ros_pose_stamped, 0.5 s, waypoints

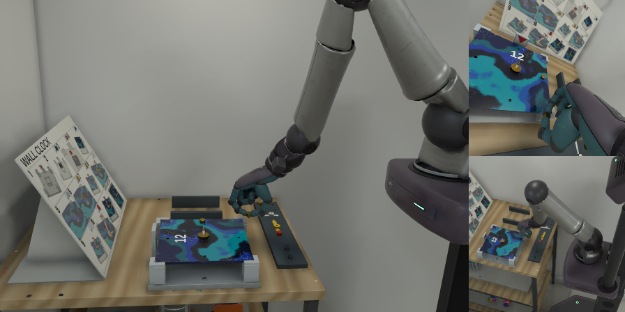R 442 -153 917, 0 0 -100, 90 -45 0, 3, tips 18 34 106, 19 58 108, 7 45 63, -10 42 56, -22 42 51. Base. Camera 599 789 1352, -12 -95 -28, -99 11 4
pose: {position: {x: 0.4419, y: -0.1530, z: 0.9172}, orientation: {x: 0.850, y: 0.527, z: 0.001, w: 0.000}}
gripper: {position: 0.0027}
thumb: {thumb_x: 0.0182, thumb_y: 0.0336, thumb_z: 0.1063}
index: {index_x: 0.0188, index_y: 0.0576, index_z: 0.1084}
middle: {middle_x: 0.0066, middle_y: 0.0449, middle_z: 0.0635}
ring: {ring_x: -0.0103, ring_y: 0.0418, ring_z: 0.0559}
little: {little_x: -0.0219, little_y: 0.0419, little_z: 0.0507}
base: {forward: 0.0000, left: 0.0000, turn_left: 0.000}

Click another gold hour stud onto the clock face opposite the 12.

pose: {position: {x: 0.4742, y: -0.0838, z: 0.9038}, orientation: {x: 0.850, y: 0.527, z: 0.001, w: 0.000}}
gripper: {position: 0.0000}
thumb: {thumb_x: 0.0188, thumb_y: 0.0392, thumb_z: 0.1036}
index: {index_x: 0.0197, index_y: 0.0518, index_z: 0.1048}
middle: {middle_x: 0.0066, middle_y: 0.0450, middle_z: 0.0634}
ring: {ring_x: -0.0100, ring_y: 0.0416, ring_z: 0.0565}
little: {little_x: -0.0214, little_y: 0.0419, little_z: 0.0505}
base: {forward: 0.0001, left: 0.0001, turn_left: 0.000}
